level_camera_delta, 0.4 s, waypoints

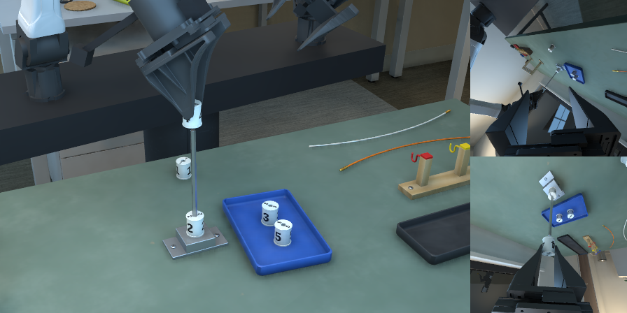R -53 339 718, 55 81 -20, 34 0 94, 24. L 95 358 1075, -55 43 -72, 73 67 -16, 75. Camera 555, 1 50 87, 100 -1 0

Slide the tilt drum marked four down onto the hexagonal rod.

R501518500502499501490 L500500500
